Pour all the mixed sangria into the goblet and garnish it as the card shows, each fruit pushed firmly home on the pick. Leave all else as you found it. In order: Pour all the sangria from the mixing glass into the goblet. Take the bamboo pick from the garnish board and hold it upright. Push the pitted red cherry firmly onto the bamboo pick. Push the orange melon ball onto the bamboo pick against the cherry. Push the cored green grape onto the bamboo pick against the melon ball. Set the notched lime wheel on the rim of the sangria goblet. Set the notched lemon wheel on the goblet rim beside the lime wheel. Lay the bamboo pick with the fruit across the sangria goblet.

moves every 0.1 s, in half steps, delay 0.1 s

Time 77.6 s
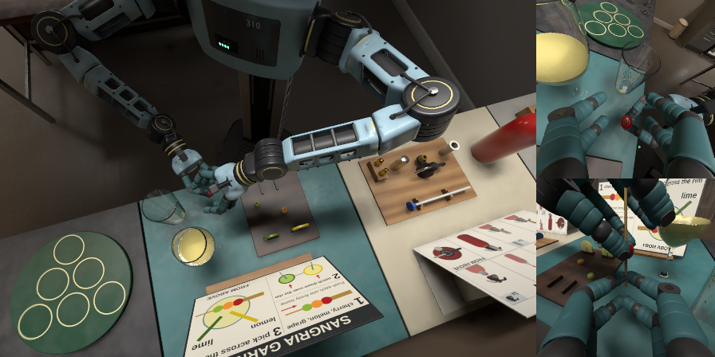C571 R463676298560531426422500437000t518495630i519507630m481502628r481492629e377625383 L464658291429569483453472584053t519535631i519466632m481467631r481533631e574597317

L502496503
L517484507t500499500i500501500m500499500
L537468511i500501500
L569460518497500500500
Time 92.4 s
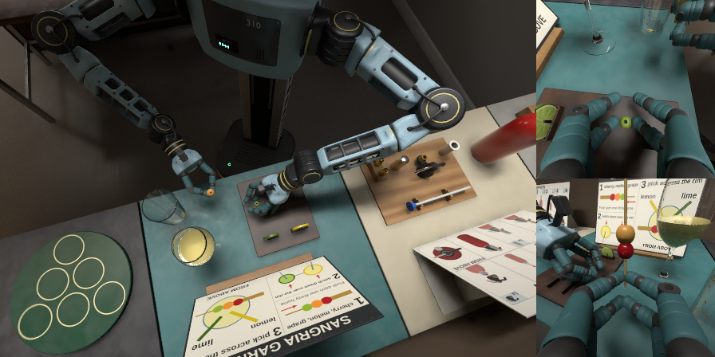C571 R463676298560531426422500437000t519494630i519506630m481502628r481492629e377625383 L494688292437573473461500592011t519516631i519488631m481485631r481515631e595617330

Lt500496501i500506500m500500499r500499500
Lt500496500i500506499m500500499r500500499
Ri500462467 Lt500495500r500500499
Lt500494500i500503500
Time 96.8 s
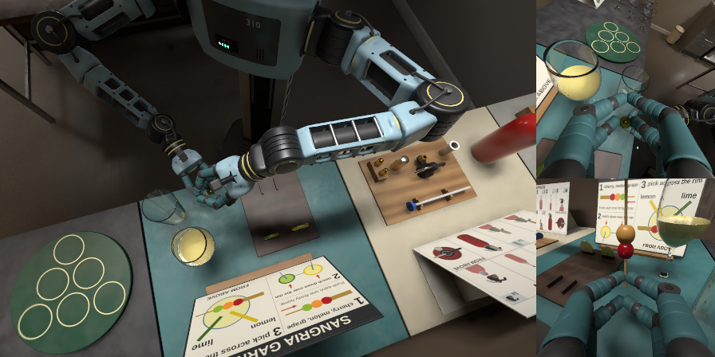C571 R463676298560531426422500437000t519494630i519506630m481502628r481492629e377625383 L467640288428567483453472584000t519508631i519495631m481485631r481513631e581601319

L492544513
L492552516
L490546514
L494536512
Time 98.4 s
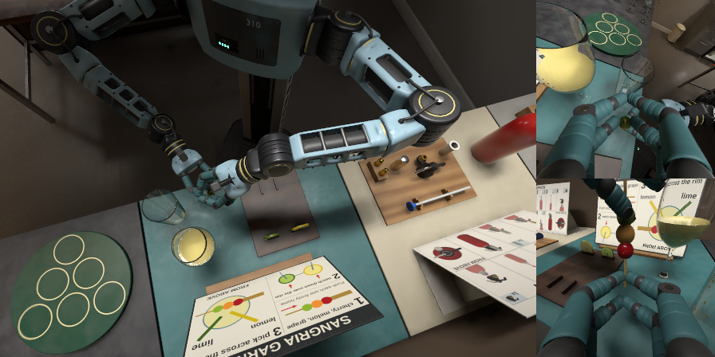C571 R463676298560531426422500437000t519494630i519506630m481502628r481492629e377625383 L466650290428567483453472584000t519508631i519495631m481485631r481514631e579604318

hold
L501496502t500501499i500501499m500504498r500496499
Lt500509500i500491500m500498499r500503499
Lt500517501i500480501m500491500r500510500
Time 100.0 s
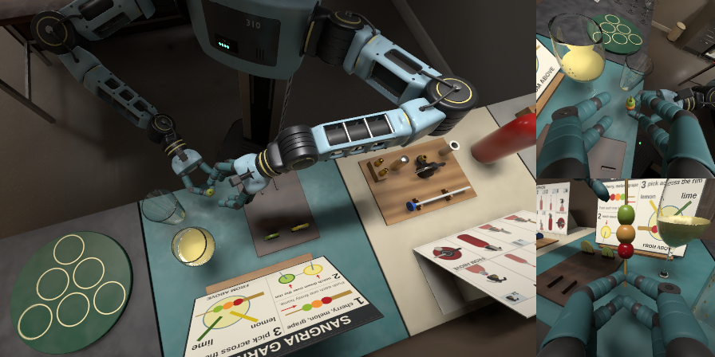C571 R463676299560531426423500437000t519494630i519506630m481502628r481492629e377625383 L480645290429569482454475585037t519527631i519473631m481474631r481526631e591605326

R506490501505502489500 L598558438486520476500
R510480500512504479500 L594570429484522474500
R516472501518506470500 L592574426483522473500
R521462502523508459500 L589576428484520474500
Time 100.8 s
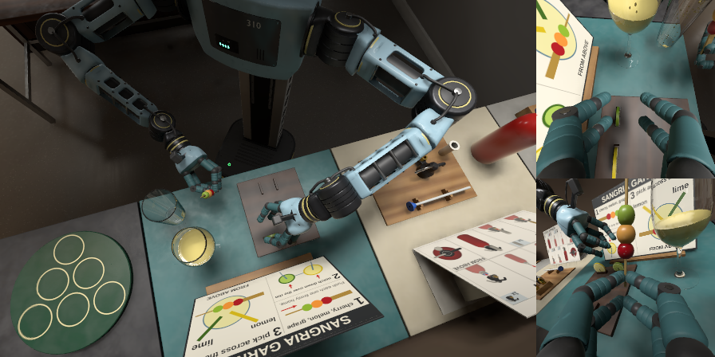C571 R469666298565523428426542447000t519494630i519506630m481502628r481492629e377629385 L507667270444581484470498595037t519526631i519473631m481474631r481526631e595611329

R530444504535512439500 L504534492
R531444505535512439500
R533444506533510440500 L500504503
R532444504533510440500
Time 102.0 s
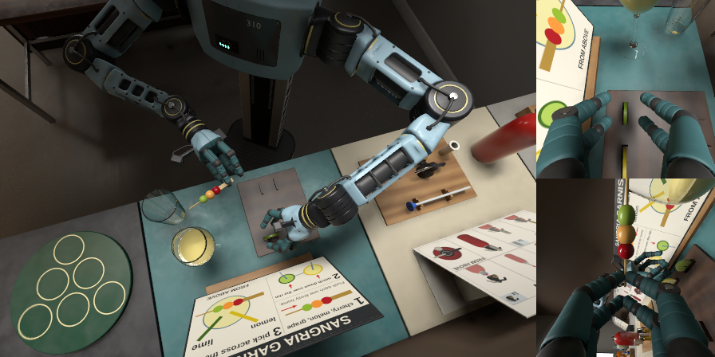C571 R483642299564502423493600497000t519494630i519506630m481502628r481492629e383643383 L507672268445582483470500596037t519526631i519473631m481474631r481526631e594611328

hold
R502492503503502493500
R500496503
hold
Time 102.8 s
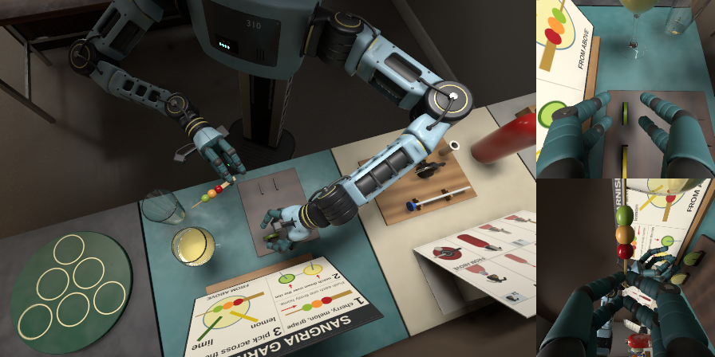C571 R484640299563501422500600500000t518494630i519506630m481502628r481492629e384645383 L507672268445582483470500596037t519526631i519473631m481474631r481526631e594611328

R498498504
hold
hold
hold
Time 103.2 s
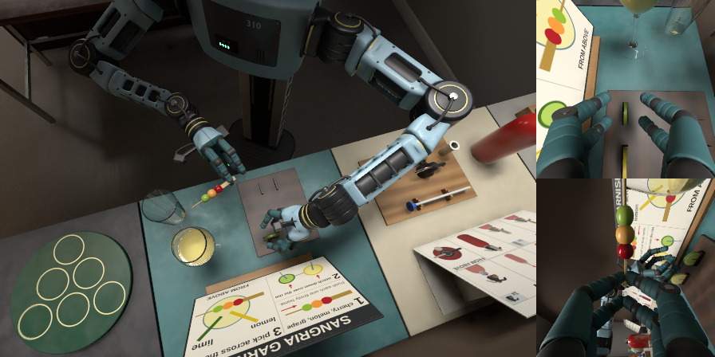C571 R484640299563501422500600500000t518494630i519506630m481502628r481492629e384644383 L507672268445582483470500596037t519526631i519473631m481474631r481526631e594611328

L493514500t500494500i500506500m500505500r500495500
L489530498
L486540498t500494500i500506500m500505500
L486540498t500494500i500506500m500505500r500495500
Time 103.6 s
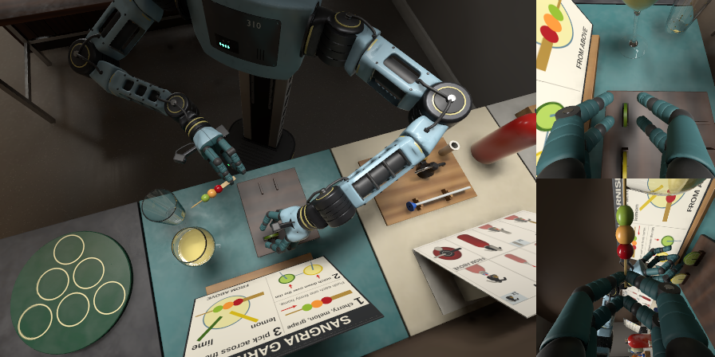C571 R484640299563501422500600500000t518494630i519506630m481502628r481492629e384644383 L506676268445582483471500596026t519521631i519478631m481478631r481522631e592612326

L489536498t500494500i500506500m500505500r500495500
L490528500t500494500i500506500m500505500
L494518502t500494500i500506500m500505500r500495500
Lt500494500i500506500m500505500r500495500
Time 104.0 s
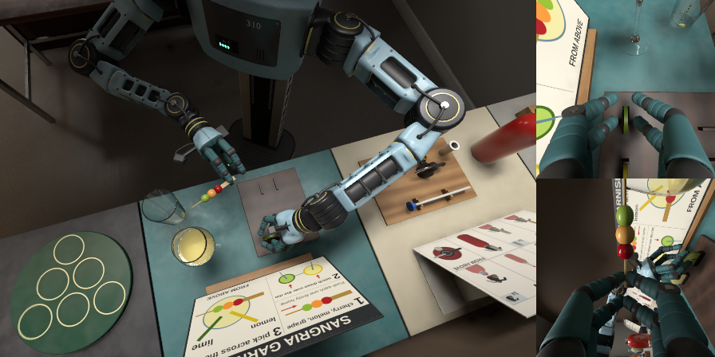C571 R484640299563501422500600500000t518494630i519506630m481502628r481492629e384644383 L504681267445582483471500596013t519514631i519485631m481483631r481517631e590613325

Lt500494500i500506500m500505500
Lt500494500i500506500m500505500r500495500
Lt500494500i500506500m500505500r500495500
Li500506500m500505500
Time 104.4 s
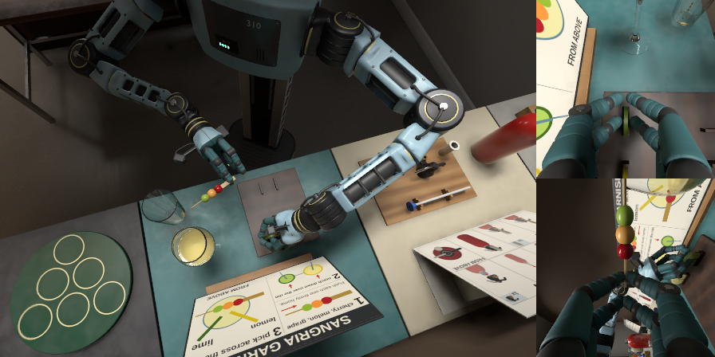C571 R484640299563501422500600500000t518494630i519506630m481502628r481492629e384644383 L504681267445582483470500596000t519506631i519491631m481489631r481512631e590613325

Lm500505500r500495500
Lt500498499i500502499m500501500r500499500
Lt500495498i500507497m500505498r500495498
hold
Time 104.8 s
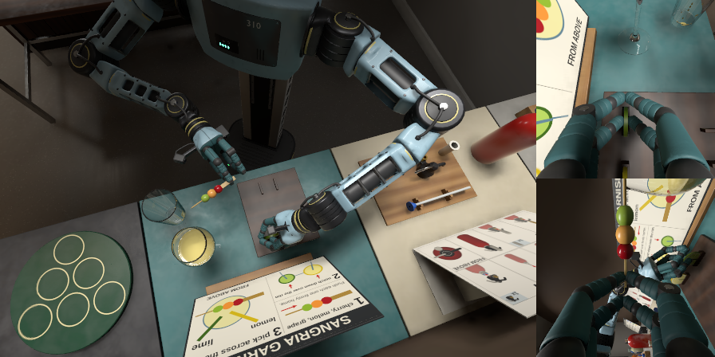C571 R484640299563501422500600500000t518494630i519506630m481502628r481492629e384644383 L504681267445582483470500596000t519505632i519493632m481491632r481510631e590613325

Lt500494498r500495498
L500496503t500495498i500507497m500505498r500495498
L500492503
L502482503
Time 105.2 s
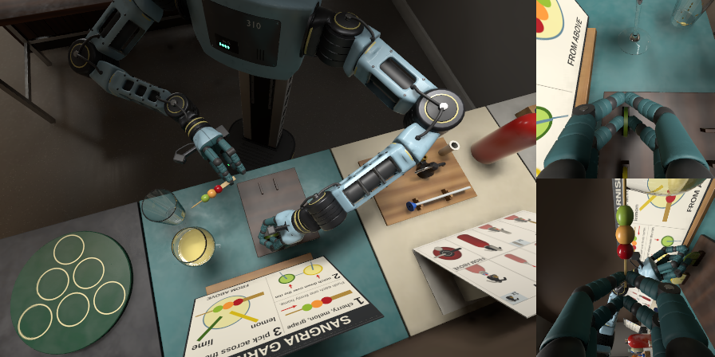C571 R484640299563501422500600500000t518494630i519506630m481502628r481492629e384644383 L504681267445582483470500596000t519505632i519493632m481491631r481510631e590613325

L502468503t500496498
L502450503
L500432503500498500500i500506497
L488408501499490498500
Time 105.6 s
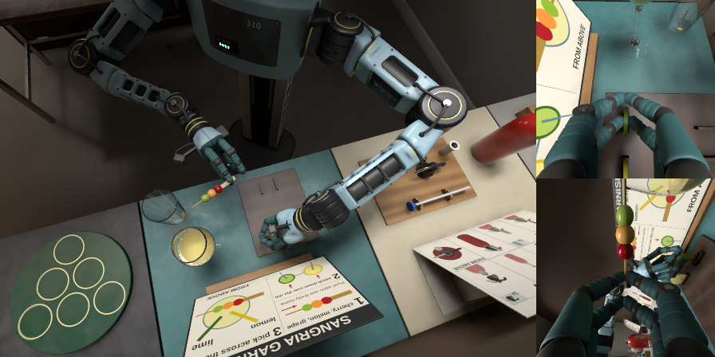C571 R484640299563501422500600500000t518494630i519506630m481502628r481492629e384644383 L505675267445582483470500595000t519505632i519493632m481491631r481510631e592612326

L478386496497482500500t500497498
L461376490496468498500e483454490
L446374486493454497500
Rt501526483i499463470 L431376482492444499500i500505497
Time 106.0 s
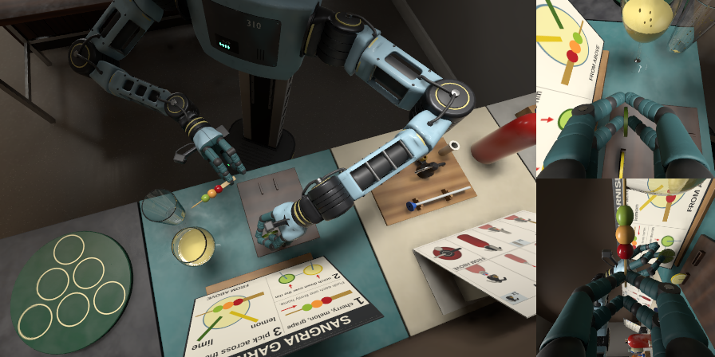C571 R484640299563501422500600500000t518494630i519506630m481502628r481492629e384644383 L500657266449582474457502590000t519505631i519493631m481491631r481510631e590606325

Ri499463470 L422380479490438500500
Ri499463470 L415382477490434502500
Ri499463470 L409386476490432502500t500497499i500505498
Ri499463470 L404392475489430505500
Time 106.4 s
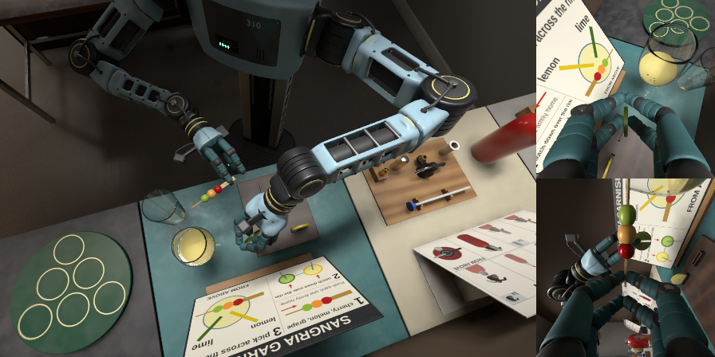C571 R484640299563500422500600500000t519494630i519506630m481502628r481492629e384644383 L488638261462580455429506570000t519505631i519493631m481491631r481510631e578596319

Ri499463470 L398400474487430509500t500498499e363424472
Ri499463470 L393410473486430512500i500505498
Ri499463470 L390420472486432515500
R500500503i499463470 L396438473486438515500
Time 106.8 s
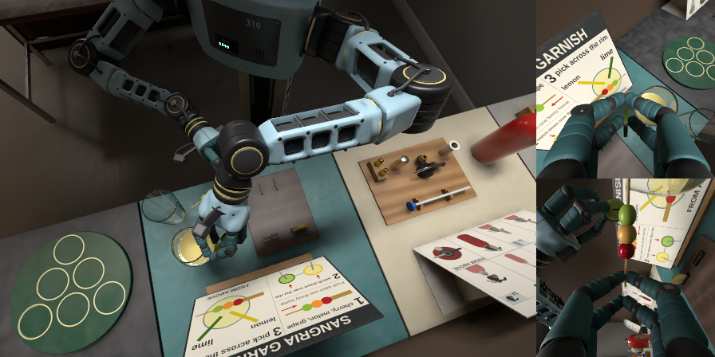C571 R483640299563500422500600500000t519494630i519506630m481502628r481492629e384644383 L472624256478576439408505539000t519505631i519493631m481491631r481510631e556585315

Ri499463470 L408460477486448515500
Ri499463470 L435496480490462510500i500504498
Ri499463470 L461524483493478507500
L483530490495488503500
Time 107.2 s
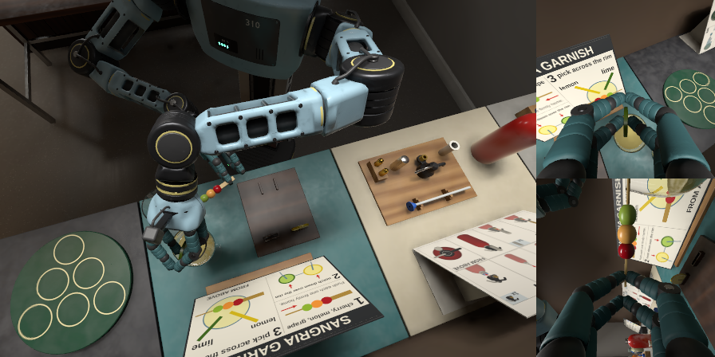C571 R483640299563500422500600500000t519494630i519506630m481502628r481492629e384644383 L460620252490571431401501515000t519505631i519493631m481491631r481510631e538583316

hold
hold
hold
hold
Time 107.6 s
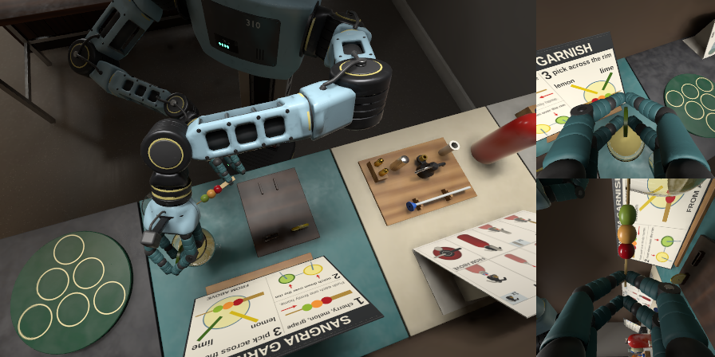C571 R483640299563500422500600500000t519494630i519506630m481502628r481492629e384644383 L459623251491570430401500513000t519505631i519492631m481491631r481510631e537584315

hold
hold
hold
Lt500498499
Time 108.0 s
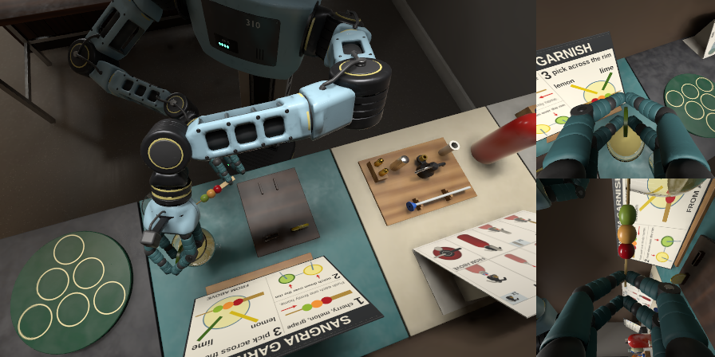C571 R483640299563500422500600500000t519494630i519506630m481502628r481492629e384644383 L459623251491570430401500513000t519505631i519492631m481491631r481510631e537584315

L504500502
hold
hold
hold
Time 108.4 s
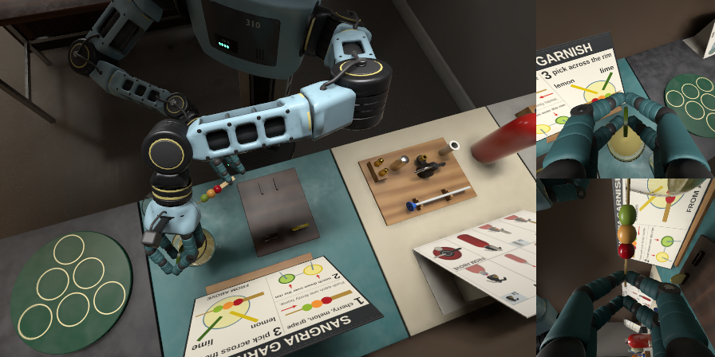C571 R483640299563500422500600500000t519494630i519506630m481502628r481492629e384644383 L459623251491570430401500513000t519505631i519493631m481491631r481510631e537584315

L502508499
L499518496
L498524494
L499522496t500499499i500503498
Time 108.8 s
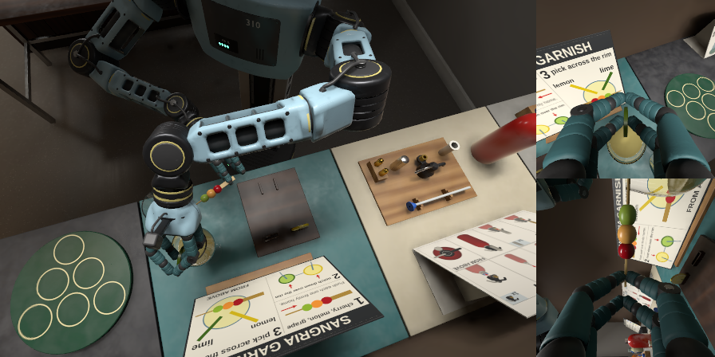C571 R483640299563500422500600500000t519494630i519506630m481502628r481492629e384644383 L459625250491571430401500513000t519505631i519493631m481491631r481510631e537585315

L500520497
L502520499
L502524499t500498499
L500528497
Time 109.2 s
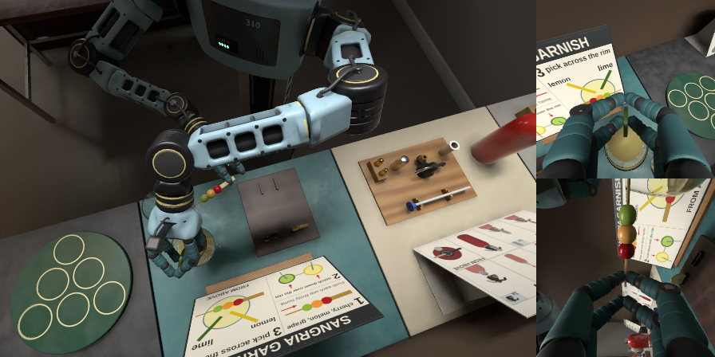C571 R483640299563500422500600500000t519494630i519506630m481502628r481492629e384644383 L459629250491570430401500513000t519506630i519493630m481491631r481510631e537587314

L500526497
L502522499
hold
hold
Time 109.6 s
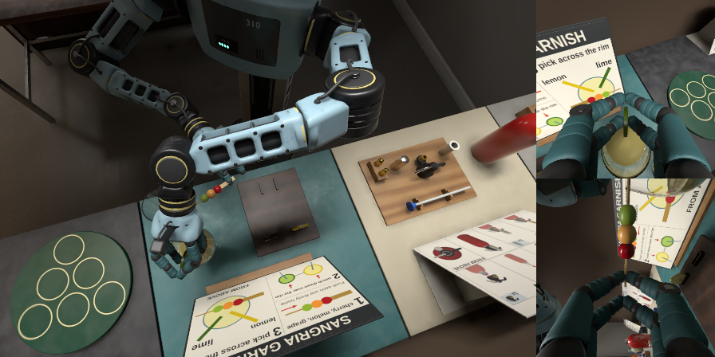C571 R483640299563500422500600500000t519494630i519506630m481502628r481492629e384644383 L459633249491571430401500513000t519506630i519492630m481491631r481510631e536588314

L501500502
Li500504499
hold
hold
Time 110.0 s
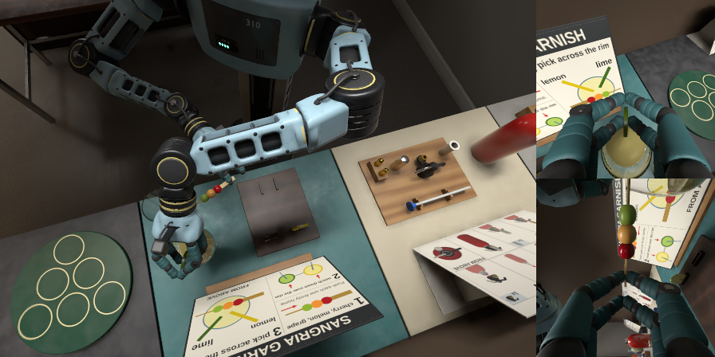C571 R483640299563500422500600500000t519494630i519506630m481502628r481492629e384644383 L459633249491571430401500513000t519506630i519493630m481491631r481510631e536588314

Li500503499
Lt500505500i500497500m500500499r500500499
Lt500516501i500486501m500490500r500510500
Lt500523501i500479501m500483500r500516500
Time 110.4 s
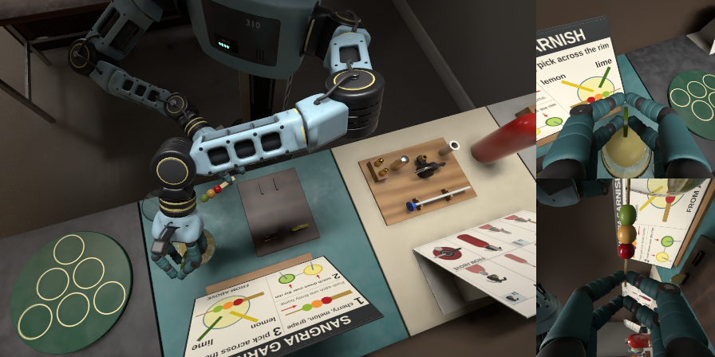C571 R483640299563500422500600500000t519494630i519506630m481502628r481492629e384644383 L459633249491571430401500513006t519511631i519489631m481489631r481512631e536588314

Li500481500m500484500r500515500
Lt500510500i500489500r500510500
Lt500502500
Li500499500
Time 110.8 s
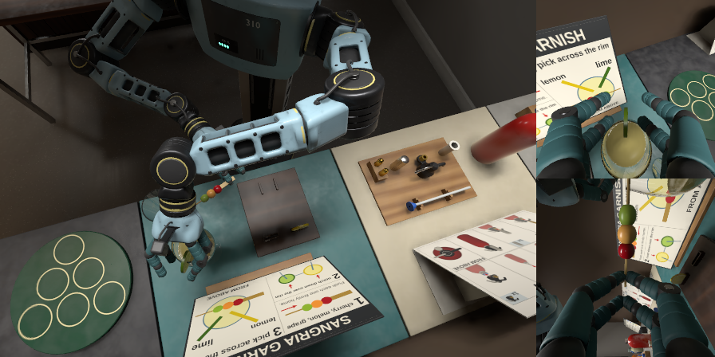C571 R483640299563500422500600500000t519494630i519506630m481502628r481492629e384644383 L459633249491571430401500513041t519529631i519472631m481474631r481526631e536588314

L502496503
L504480509t500499500i500501500
L505460518
L509432530500502500500
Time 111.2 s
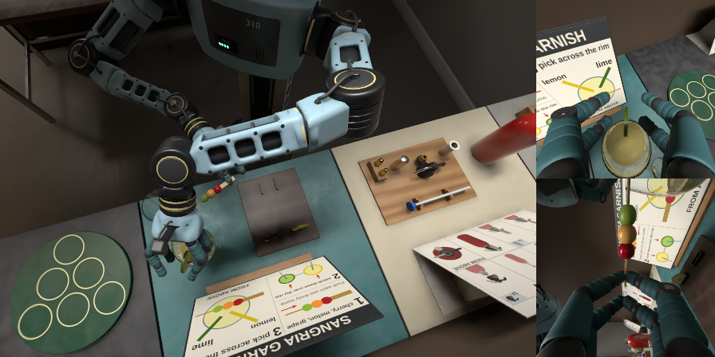C571 R483640299563500422500600500000t519494630i519506630m481502628r481492629e384644383 L459631250491570430401500513039t519528631i519472631m481473631r481526631e537587314

L516416540500504500500t500499500i500501500
L542432549500516500500
L573466551500530500500
L599510547502542499500e652508511
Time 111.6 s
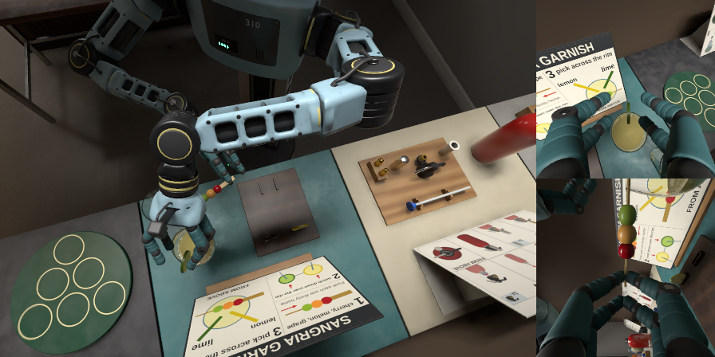C571 R483640299563500422500600500000t519494630i519506630m481502628r481492629e384644383 L464620256486570430402500520038t519527631i519473631m481473631r481527631e546582316

L615544541502548499500
L619568536502552499500
L619576536503552500500
L616580536503552500500
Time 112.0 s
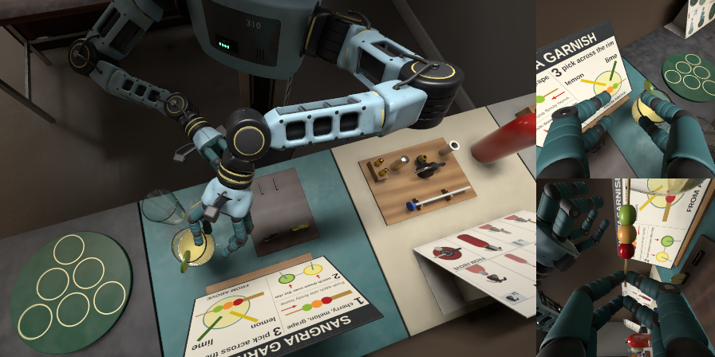C571 R483640299563501422500600500000t519494630i519506630m481502628r481492629e384644383 L482628262468570436411500545038t519527631i519473631m481473631r481527631e573589319

L616580536502552499500
L616582536502554499500
L616580533500554500500
L616580533501554502500
